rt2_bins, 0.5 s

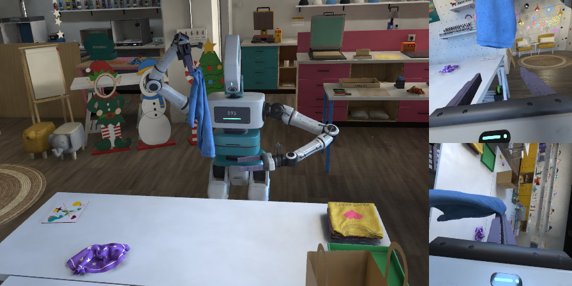R 444 -128 1379, 78 39 -49, 52 4 85, 4. L 388 85 894, 24 -97 -6, -97 -24 -1, 105. Base. Camera 2229 409 1725, -91 -22 -35, -22 97 -4

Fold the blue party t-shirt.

0 128 128 148 128 126 128 254 137 91 121 91 120 135 39 128 128 128
